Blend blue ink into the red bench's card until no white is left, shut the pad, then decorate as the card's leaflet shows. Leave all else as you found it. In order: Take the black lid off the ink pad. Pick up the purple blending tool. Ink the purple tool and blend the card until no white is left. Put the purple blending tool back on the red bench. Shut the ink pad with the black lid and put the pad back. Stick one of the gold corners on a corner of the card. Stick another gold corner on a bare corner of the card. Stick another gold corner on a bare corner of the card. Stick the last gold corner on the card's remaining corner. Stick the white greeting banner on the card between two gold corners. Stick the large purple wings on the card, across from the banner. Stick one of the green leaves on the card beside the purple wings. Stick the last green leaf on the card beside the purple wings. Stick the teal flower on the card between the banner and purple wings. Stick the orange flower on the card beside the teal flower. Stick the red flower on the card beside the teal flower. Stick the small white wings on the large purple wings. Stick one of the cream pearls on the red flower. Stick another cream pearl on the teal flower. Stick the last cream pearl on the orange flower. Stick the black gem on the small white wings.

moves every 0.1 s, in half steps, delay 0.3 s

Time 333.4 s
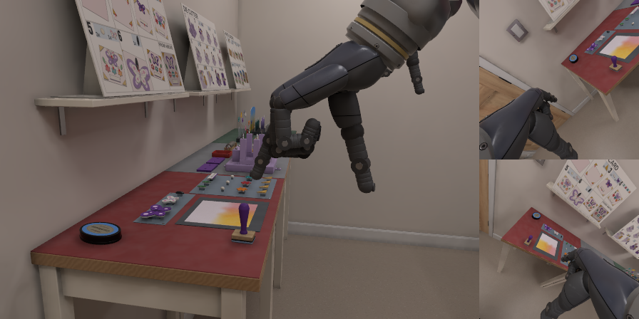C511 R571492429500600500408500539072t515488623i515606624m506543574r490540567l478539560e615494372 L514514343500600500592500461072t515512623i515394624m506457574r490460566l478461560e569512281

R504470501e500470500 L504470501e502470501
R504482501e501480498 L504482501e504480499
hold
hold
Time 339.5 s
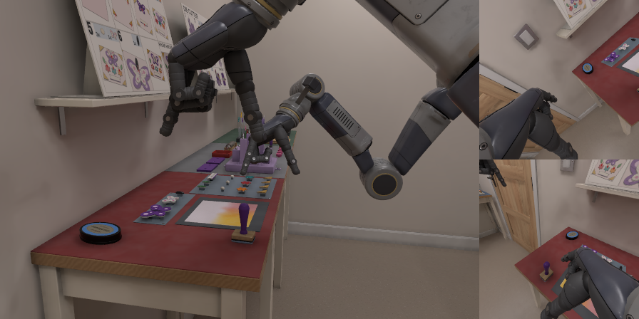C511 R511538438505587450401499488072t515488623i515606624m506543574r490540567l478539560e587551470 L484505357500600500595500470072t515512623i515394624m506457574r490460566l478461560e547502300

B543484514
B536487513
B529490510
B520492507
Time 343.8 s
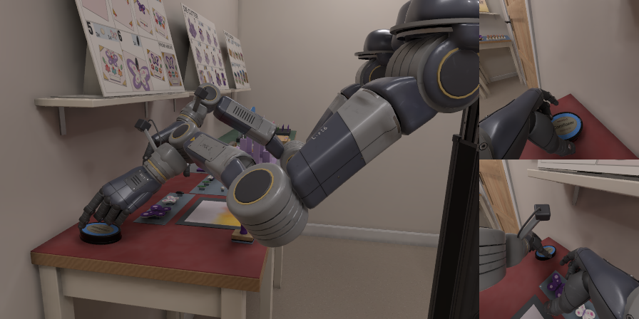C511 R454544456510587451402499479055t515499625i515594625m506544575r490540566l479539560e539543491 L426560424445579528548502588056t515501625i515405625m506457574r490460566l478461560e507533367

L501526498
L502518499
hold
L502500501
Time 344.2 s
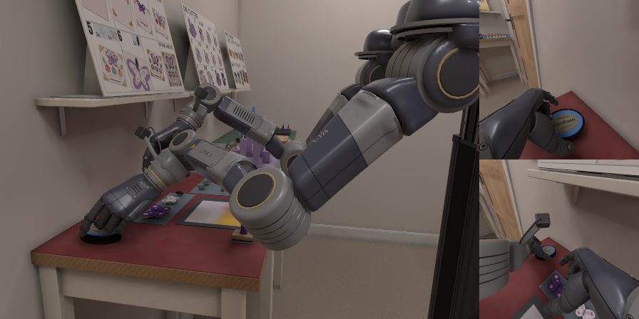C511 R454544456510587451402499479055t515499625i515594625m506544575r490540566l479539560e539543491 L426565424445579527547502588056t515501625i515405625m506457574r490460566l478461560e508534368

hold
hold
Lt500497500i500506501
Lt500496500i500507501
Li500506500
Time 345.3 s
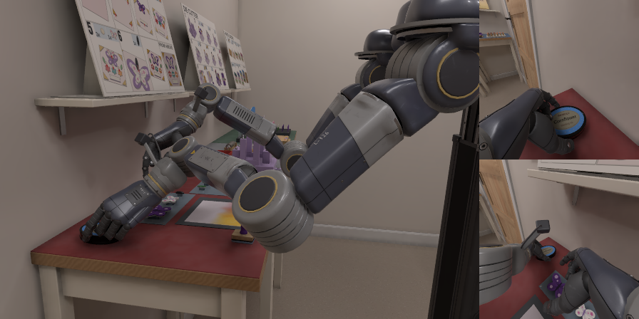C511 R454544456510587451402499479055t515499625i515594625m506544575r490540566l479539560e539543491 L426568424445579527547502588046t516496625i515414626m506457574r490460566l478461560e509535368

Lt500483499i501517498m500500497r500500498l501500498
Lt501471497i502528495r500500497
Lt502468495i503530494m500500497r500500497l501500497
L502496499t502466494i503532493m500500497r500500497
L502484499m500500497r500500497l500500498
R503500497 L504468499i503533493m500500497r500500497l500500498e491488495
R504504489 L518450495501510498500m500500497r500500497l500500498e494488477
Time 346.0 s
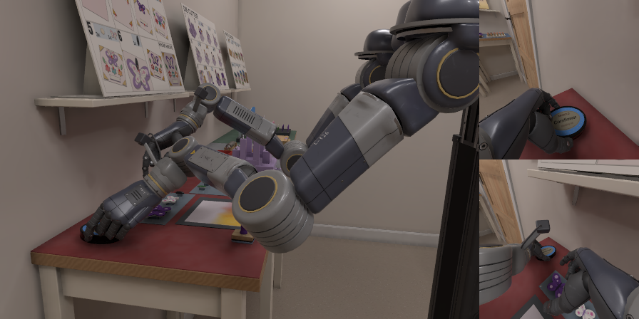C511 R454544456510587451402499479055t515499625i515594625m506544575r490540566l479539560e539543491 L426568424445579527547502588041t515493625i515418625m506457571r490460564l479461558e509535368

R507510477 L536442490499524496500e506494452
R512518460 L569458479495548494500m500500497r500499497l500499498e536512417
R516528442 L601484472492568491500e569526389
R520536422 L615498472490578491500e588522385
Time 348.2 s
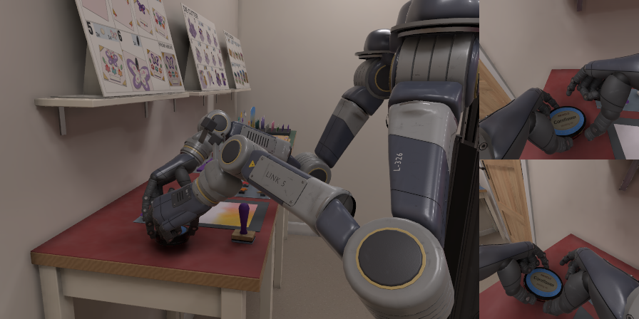C511 R460559426510587451402499479055t515499625i515594625m506544575r490540566l479539560e547550481 L463565416487586548597502524041t515492624i514418625m506455562r490457556l478459551e536538331

R505512497498498499500
R509524492 Lt501467494
R508536486496498499500
R509536484
R508526488
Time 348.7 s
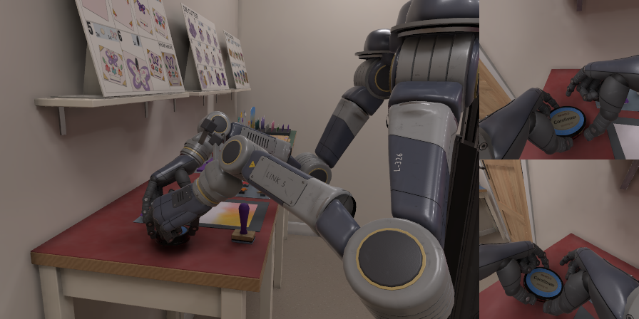C511 R461561426510586451402499478055t515499625i515594625m506544575r490540566l479539560e548550481 L463565416487586548597502524041t515492624i514418625m506455562r490457556l478459551e536538331

R505514491
R503506497
hold
hold
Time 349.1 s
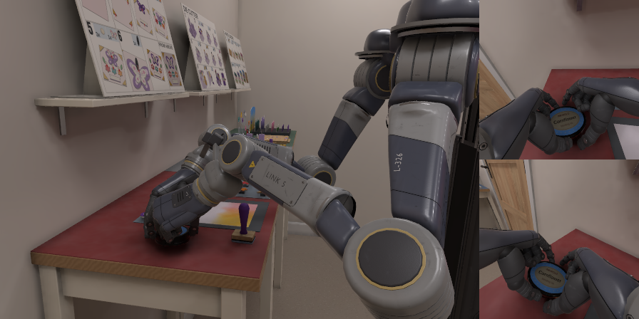C511 R462568423511586449403499478055t515499625i515594625m506544575r490540566l479539560e550552480 L463565416487586548597502524041t514492624i514418625m506455562r490457556l478459551e536538331

hold
Rt500504500i500495500
hold
Rt500504500i500495500
Rt499504500i500495500
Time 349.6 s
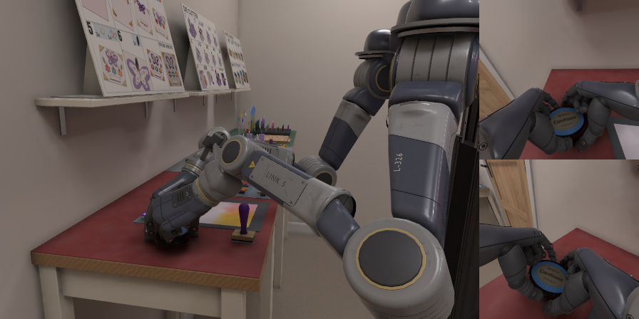C511 R462569422511586449403499478054t515499625i515594625m506544575r490540566l479539560e551552480 L463565416487586548597502524041t514492624i514418625m506455562r490457556l478459551e536538331

Ri500495500
Rt500504500i500495500
Ri500495500
Rt500505500i500494500m500500499l500500499
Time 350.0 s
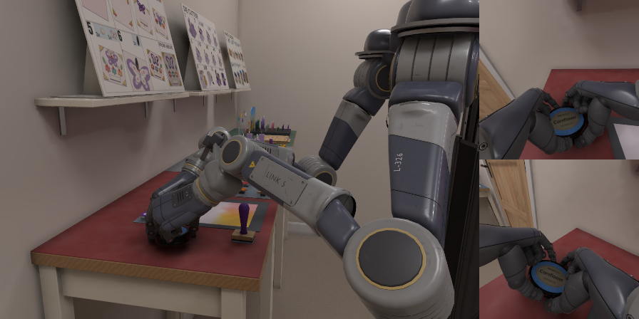C511 R462569422511586449403499478046t515504625i515587625m506544575r490540566l479539560e551552480 L463565416487586548597502524041t514492624i514418625m506455562r490457556l478459551e536538331

Rt501518499i502482498m500500497r500500498l500500497
Rt501530496i503471495r500500497l501500497
Rt501532495i503469494m500500497r500500497 L502494501
Rt501534494i503467493m500500497r500500497l501501497 L501488502
Rm500500497r500500497 L501484504
Rm500500497r500500497l500500498 L501484504
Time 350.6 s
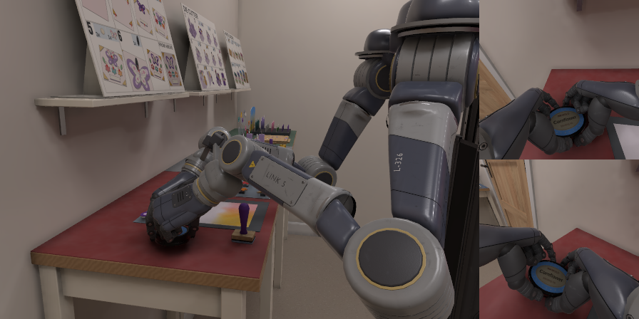C511 R462569422511586449403500478042t515507624i515583625m506544572r490540564l479539558e551552480 L463565416487586548597502524041t514492624i514418625m506455562r490457556l478459551e536538331

R504502501500498500500m500500497r500500497l500500498 L503486503
R504504501 L504486501
Rm500500497r500501498l500501498 L502492501
hold
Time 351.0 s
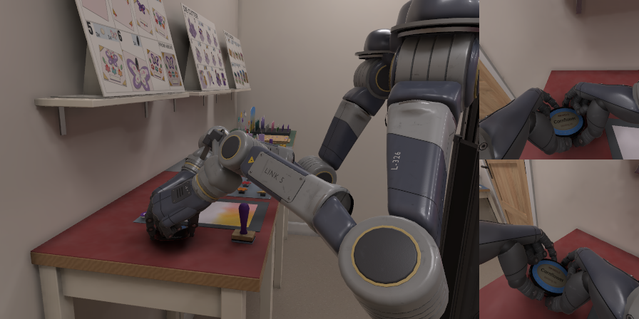C511 R462568422511585449403499478041t516508624i515583625m506544569r490540560l479540555e551552480 L463563417487587548597502524041t513492624i514417625m506455562r490457556l478459551e534538331

L502496501
Rm500500497r499501499l500501499
hold
R501502502t500517499i502483498m500500499
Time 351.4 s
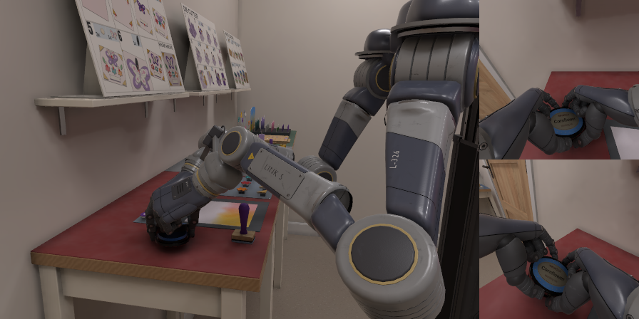C511 R462568422511585449403499477041t515507624i514583625m506544566r490541558l479541552e551552480 L463562417487587548597502524041t513492624i514417625m506455562r490457556l478459551e534537331

R501504502t499500500i500501500m500500501r501499501l500499501 L502500501
Rt500499500i500502500
Rt500498500i500503500
R503496505t499497500i499503500 L502498501
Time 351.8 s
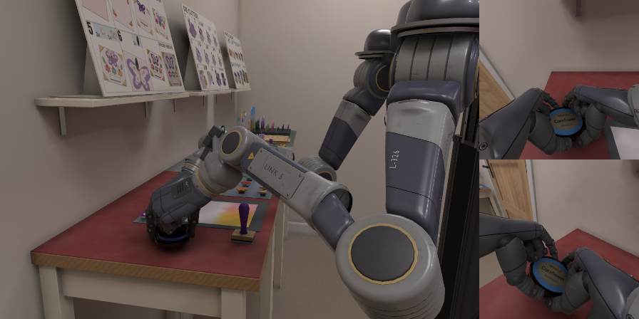C511 R462569422511585449403499477042t516507624i515583625m506545564r490541557l478542551e551552480 L463562417487587548597502524041t513492624i514417625m506455562r490457556l478459551e534537331

R501488509t499493500i500508500m500500502r500500502l501500501
R499474518t499491500i500511500m500501504r499500503l501498503
R494458532t500494500i501508500m500499508r499499503
R491448551t500498500r500500502l500498503 L503494497t504467495
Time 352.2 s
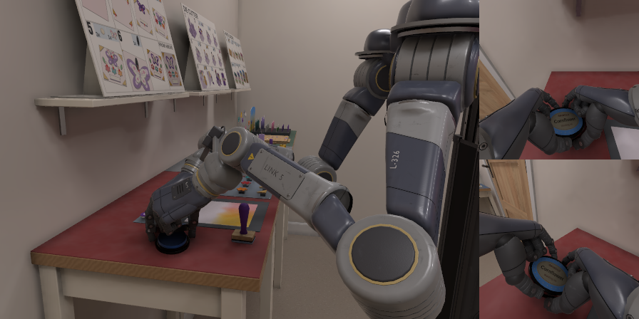C511 R462569422512586450403499477047t516504624i515587625m506545565r491540558l478541552e551552480 L463562417487587548597502524041t513492624i514417625m506455562r490457556l478459551e534537331

R484444573499502502500m500499504r500500502l500500502 L507486490
R483442585501502502500r500500502l500500502 L510482474501500502500e518488476
R481444588m500500501r500500502 L515486450
R484450581502500501500r500500502l500500502 L518490443502500501500
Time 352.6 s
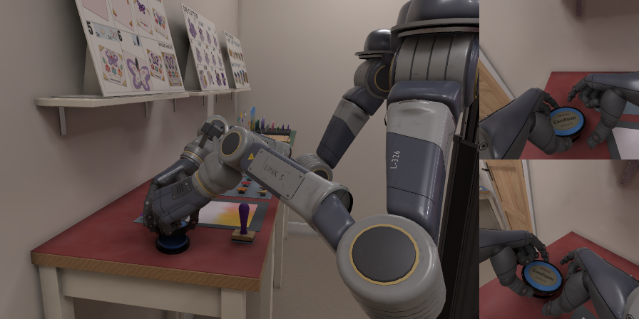C511 R460561429511586449403499477059t515496624i515597625m506544572r490540561l479538556e548551482 L463561416487586548597502524041t513492624i514417625m506455562r490457556l478459551e534537331

R486458567r500500502 L514494454502500501500
R489470551502502501500 L508496473
R493480536r500500501
R498488520
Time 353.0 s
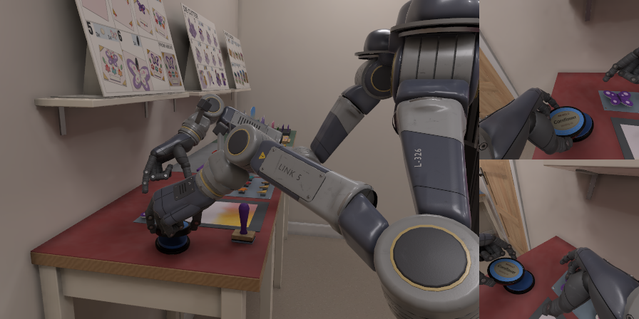C511 R456549448510586450402498478059t515496625i515597625m506544574r490540564l478538558e542546488 L466559407486586549597503524041t515492624i514418625m506455562r490457556l478459551e542535324

hold
hold
hold
hold
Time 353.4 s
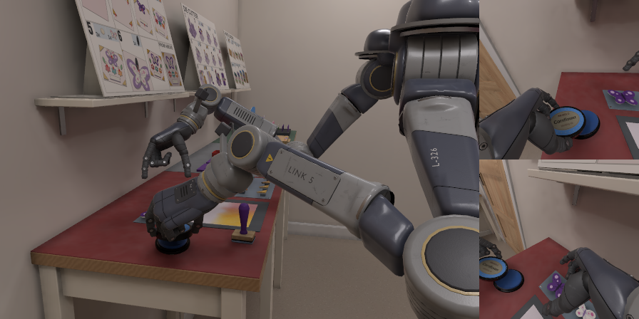C511 R454545456509587451402498479059t515496625i515597625m506544574r490540565l478538559e540544490 L466558404485585550597503524041t515492624i514418625m506455562r490457556l478459551e545534322

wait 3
Rm500500501
Rt500498500i502503500m500501512
Rt500495500i505506500m499514535
Rt500493499i507507499m499537546
Rt500494498i506505499m501557534
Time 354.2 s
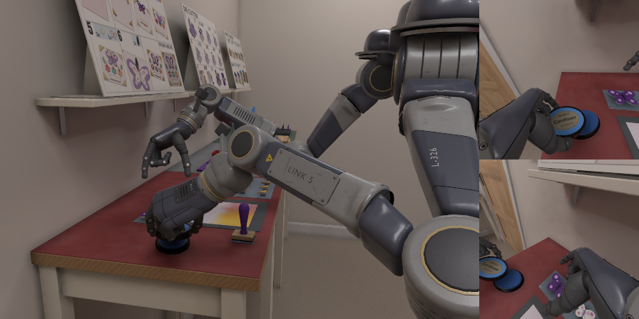C511 R454545456509587451402498479059t515496625i515597625m506543575r490540566l478538559e540544490 L466558404485586550597503524041t515492624i514418625m506455562r490457556l478459551e545534322

Rt500497499m501545514
Rm501526501
hold
Lt502467494
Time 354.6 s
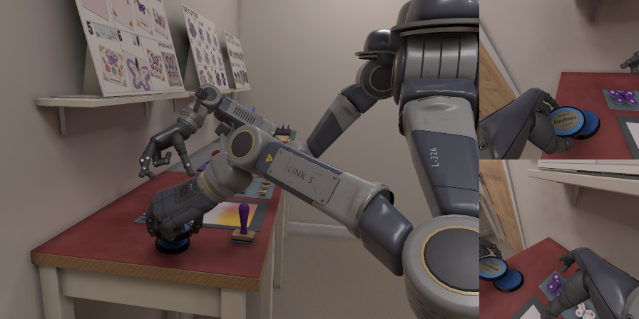C511 R454545456509587451402498479094t515488623i523604625m506590626r490540566l478538559e540544490 L466558404485586550597503524041t515492624i514418625m506455562r490457556l478459551e545534322

R507500496502496501500t500511501i500492501m500491500 L502494499
R519500487506488502500t500516501i500488501m500487500 L501480496
R538498472511476504500t500515500i500487500m500488500 L496468478500504500500e496470478
R560498454517462505500t500505500i500490500m500495500 L489464448500512500500e512444455
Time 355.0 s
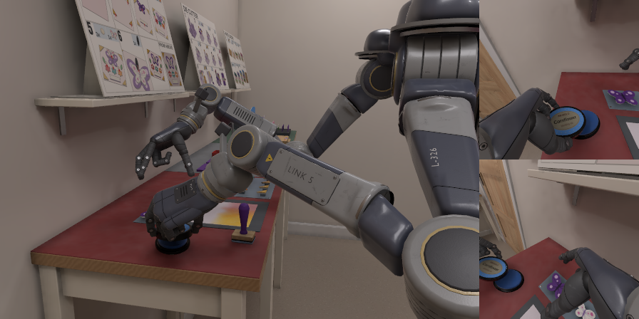C511 R454545456509587451402498479096t515489623i523605624m506605625r490540566l478538559e540544490 L466558404486586550597503524041t514492624i514417625m506455562r490457556l478459551e545534322

R579498439524448510500t500503500i500495500m500495500 L480466416499516498500
R594498426526438516500t500504500i500499500m500498500 L474468394499520498500
R601498422525432520500t500510500i500498500m500497500r500501499l501501499 L471468389499520498500
R606500421525432522500t499500500i500499500m500498500r500501501l500501501 L473470398501518498500
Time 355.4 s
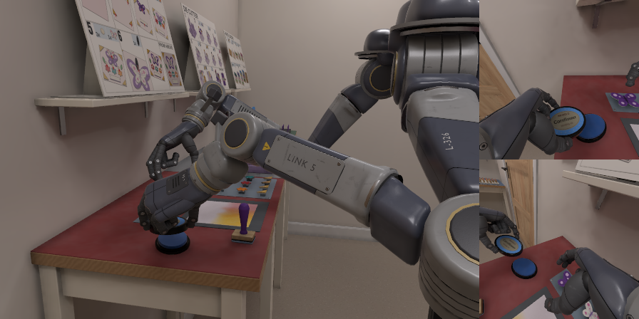C511 R464545448516592463410498457071t515504624i523589625m506592625r490540566l478538559e540544490 L464552396489586550598502518041t514492624i514417625m506455562r490457556l478459551e546528317

R602500427522434523500t500497500r500500501l500500501 L478476420500516500500
R593500434516440524500 L487484448500512500500e504482493
R576500448511452520500 L496490474
R552500466506468514500 L499494489
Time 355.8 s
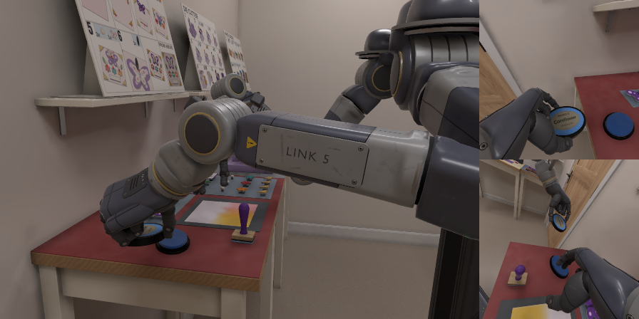C511 R486545432512599490442499419064t515509624i523588625m506588625r490540566l479539559e543546487 L458546373497586550600501505041t514492624i514417625m506455562r490457556l478459551e553513308

R531500480502482507500
R514500494501492502500
Lt501467495i505533493
hold
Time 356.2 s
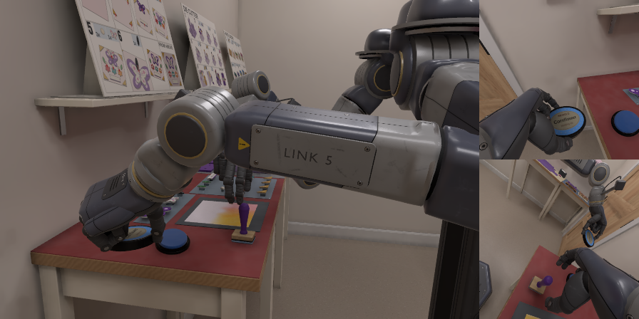C511 R499546422499600500470499405066t515507624i523588625m506588625r490540566l478539560e545548484 L457544367499586551600500501041t514492624i514417625m506455562r490457556l478459551e554510307

R502498501
R502504501t500508500i500492500m500492500
R502514501t500512500i500488500m500488500
R502532501498498499500t500503500i500499500m500499500 Lt505467495
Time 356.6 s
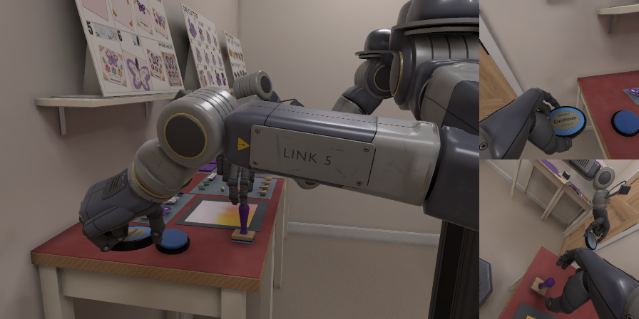C511 R500546422499600500472500404066t515507624i523588625m506588625r490540566l478539560e545548484 L457544367499586551600500501041t513492624i516417625m506455562r490457556l478459551e554511307

R502552501t500511499i500496500m500496499r500500498l500500499
R501568502501500498500t500503500i500496500m500496500r499500500l501500500
R501572502i500495500m500495500
R502564501t500505500i500497500
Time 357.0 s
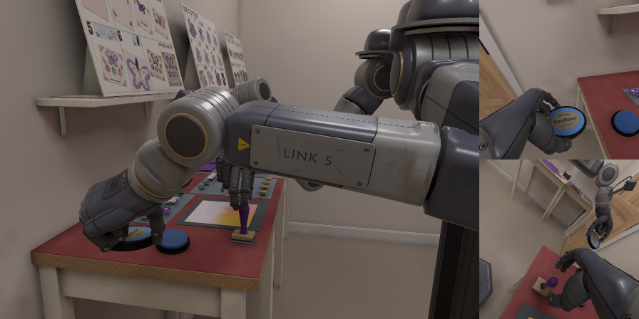C511 R500551421500600499473499404051t515515624i523581625m506581625r490540566l478539560e547550484 L457544367499586551600500501041t513492624i517418626m506455562r490457556l478459551e554511307

R502544501t501517497i500492499m500493498r500500497l500500498
R502524501t500498500i501500500m500499500r501500500l500501500 Lt505467495
Ri500502500
R502502501t499490501i500504500l500500501
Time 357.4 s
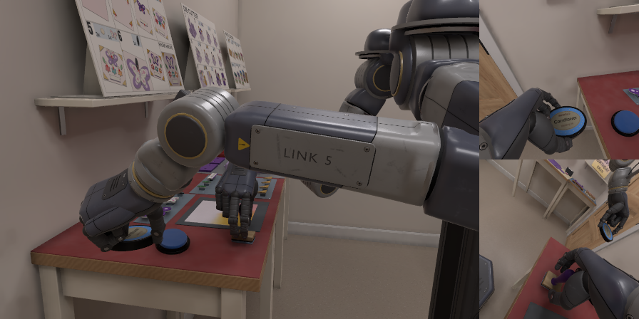C511 R500565421501600500473500404038t515522624i523575625m506576625r490540566l479539560e556555485 L457544367499586551600500501041t513492624i517418626m506455562r490457556l478459551e554511307

Rt500496500i500501500
Rt500499500
Rt500509500i500493500m500493500
Rt500512500i500488500m500489500
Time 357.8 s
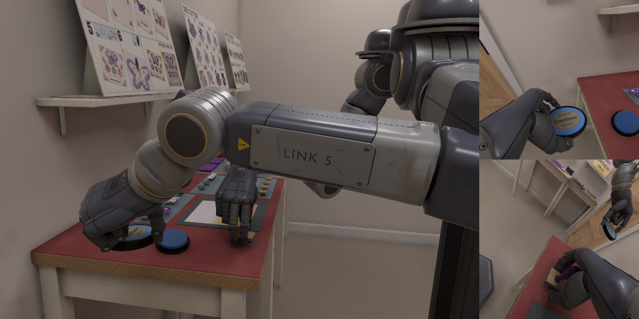C511 R500568421500600500473500404042t515518624i524576625m506575625r491540566l479539560e557555485 L457544367499586551600500501041t515493625i517418626m506455562r490457556l478459551e554511307

Rt500508500i500492500m500492500
Rt501506499i499498499m500498499r499500499l500500499
Rt502519495i499493498m500494497r499500497l500500497 Lt504466494i501532493
Rt503530490i498488496m500488495r500500497l501500497
R501492502t503528490i498486496m500487495r500500497l501501497
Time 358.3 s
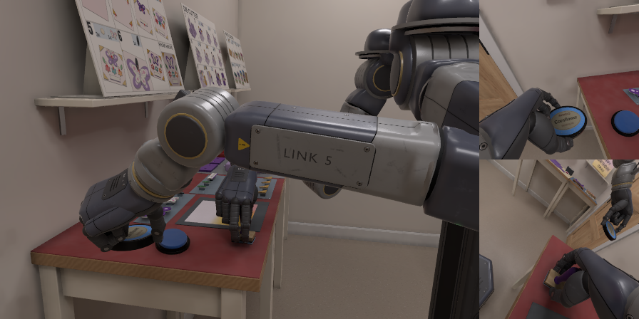C511 R500567421500600500473500404029t515524625i524568626m506568626r491540566l479539560e558555485 L457544367499586551600500501041t515493625i517418626m506455562r490457556l478459551e554511307

R501478502t503529489i498483495m499484494r500500497l501501498
R487462500498502499500r500500497l501501498
R459452496498508499500r500500497l500500498
R427460492500516500500r500501497l500500498 L501498502500502500500t500467494i505532493
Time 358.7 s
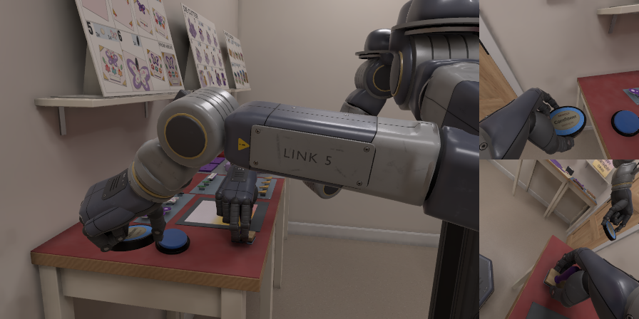C511 R500567421500600500473500404026t515527624i523569625m506568625r490540563l479539556e557555485 L457544367499586551600500501041t518493625i513418625m506455562r490457556l478459551e554511307

R399482490500524500500
R386498488500528500500r500501498l500501498
R393502488499526502500 L504498501t499467494i505532493
R413502490499522502500
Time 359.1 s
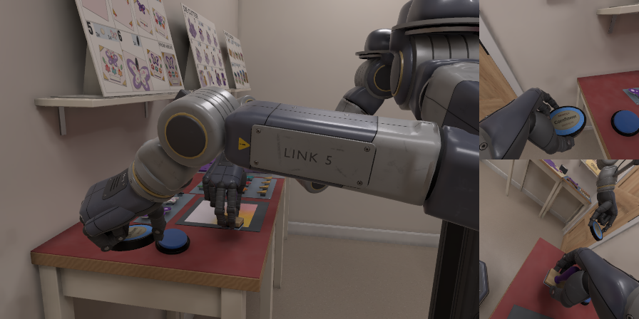C511 R491559420501600499467500406026t515527624i524568625m506568625r490540559l479540554e547550484 L457544367500586551600500500041t518492624i513418625m506455562r490457556l478459551e554511307

R441502495499516502500t502529489r500501499l500501499 L504498501
R467500498
R487500500
R499498502499502502500r499501499
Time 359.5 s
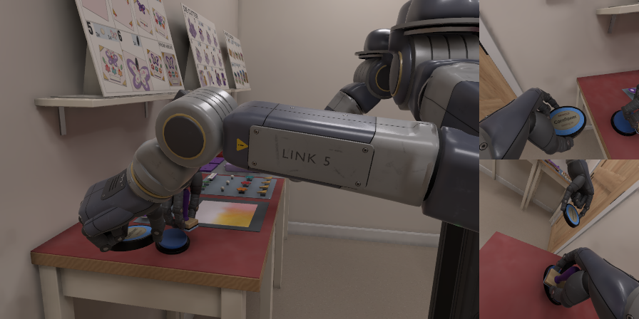C511 R468559418502600500450500413026t515527624i524568625m506568625r490541557l478541552e536541480 L457544367500586551600500500041t516492624i514418625m506455562r490457556l478459551e554511307

R504500501499502502500
hold
hold
R501508504
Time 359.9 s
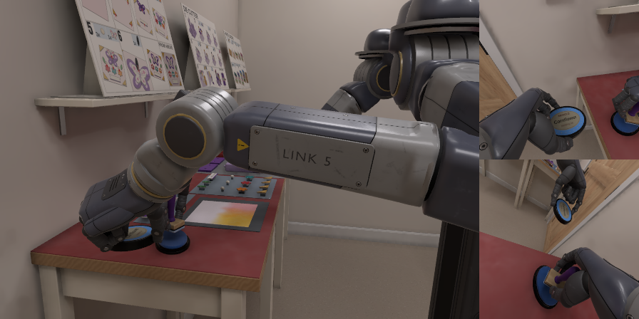C511 R463559417501600499447500415026t515527624i524568625m506568625r490542556l478542551e534539479 L457544367500586551600500500041t515492624i514418625m506455562r490457556l478459551e554511307

R503518505501500502500
R503524503
R504524501
R502514501
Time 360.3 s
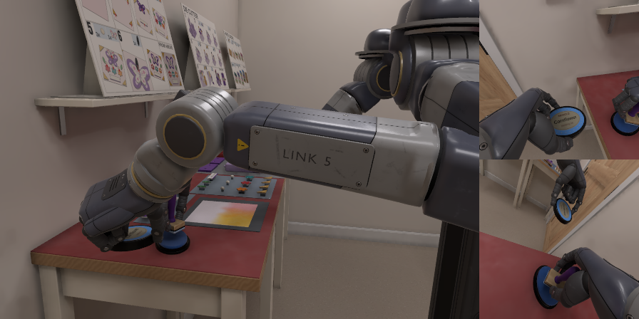C511 R463560417500600499446500416026t515527624i524568625m506568625r490542556l478542551e534539479 L457544367500586551600500500041t515492624i514418625m506455562r490457556l478459551e554511307

R501502502
R501490502
R503478509
R507472538
